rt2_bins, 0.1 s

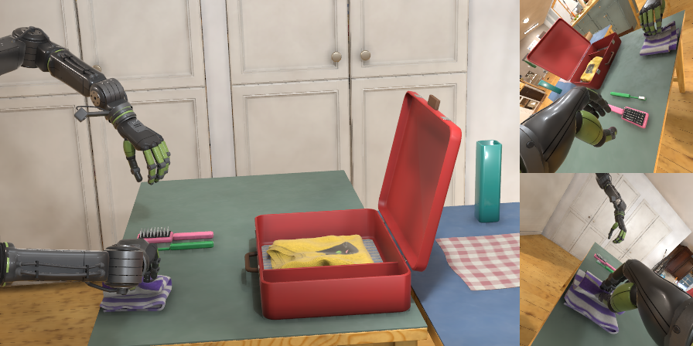R 459 -137 52, 0 53 -85, 0 85 53, 0, tips 16 39 124, 22 54 127, 5 54 127, -13 47 122, -28 49 109. L 456 256 145, 8 -1 -100, -75 66 -6, 30, tips 15 -24 124, 21 -69 125, 4 -70 125, -12 -70 122, -28 -72 109. Base. Camera 677 -1596 672, 2 96 -28, 100 -4 -5

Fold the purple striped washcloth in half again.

0 128 126 126 128 128 128 255 128 128 128 128 128 128 128 128 128 128 128 128 128 128 128 128 128 128 128 128 128 174 128 128 128 128 128 128 128 128 128 128 128 128 128 128 128 128 128 128
